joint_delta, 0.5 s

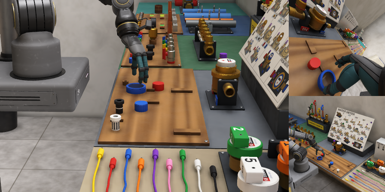R joints -111 54 -86 140 25 42 76, 334 45 876, 0 0 -100, 34 -94 0, 66, tips 13 0 105, 20 78 106, 6 79 105. Torso joints 531. Base. Camera 389 -1261 1264, -3 95 -32, 100 3 0

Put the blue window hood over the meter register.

R500505524509515492513501t500500500i500500500m500500500 B500500500
